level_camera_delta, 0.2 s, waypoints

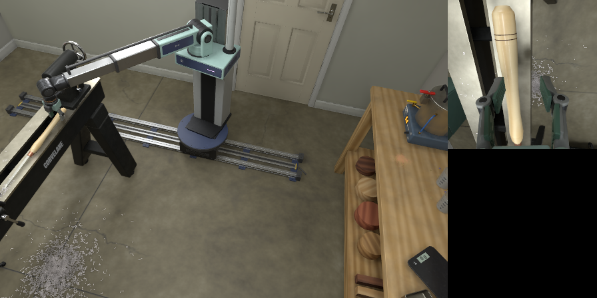R -864 1328 1263, -14 99 10, 96 15 -23, 51. Base. Camera 1381, 4 78 63, 100 -5 0

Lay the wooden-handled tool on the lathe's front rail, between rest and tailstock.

R556481479
